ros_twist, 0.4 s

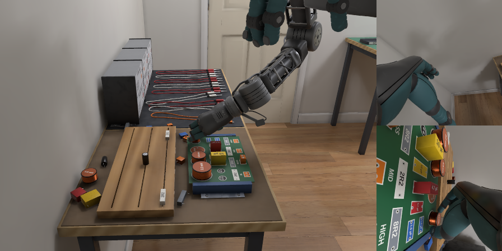R 317 -255 46, 25 -68 -69, 94 35 -1, 20, tips 15 22 124, 15 72 125, 6 43 74, -10 40 66. L 449 243 459, 0 0 -100, -100 0 0, 96, tips 15 12 123, 21 -106 124, 4 -106 125, -13 -107 122. Base. Camera 702 497 514, -38 -81 -45, -90 43 -1

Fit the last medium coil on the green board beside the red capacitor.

right_twist: {linear: {x: 0.076, y: 0.004, z: 0.072}, angular: {x: 0.24, y: -0.01, z: -0.34}}
right_gripper: {position: 0.032}
right_thumb: {thumb_x: -0.001, thumb_y: -0.020, thumb_z: 0.000}
right_index: {index_x: 0.000, index_y: 0.022, index_z: 0.000}
right_middle: {middle_x: 0.000, middle_y: 0.000, middle_z: 0.000}
right_ring: {ring_x: 0.000, ring_y: 0.000, ring_z: 0.000}
left_twist: {linear: {x: 0.000, y: 0.000, z: 0.000}, angular: {x: 0.00, y: 0.00, z: 0.00}}
left_gripper: {position: 0.096}
left_thumb: {thumb_x: 0.000, thumb_y: 0.000, thumb_z: 0.000}
left_index: {index_x: 0.000, index_y: 0.000, index_z: 0.000}
left_middle: {middle_x: 0.000, middle_y: 0.000, middle_z: 0.000}
left_ring: {ring_x: 0.000, ring_y: 0.000, ring_z: 0.000}
cmd_vel: {linear: {x: 0.000, y: 0.000}, angular: {z: 0.000}}
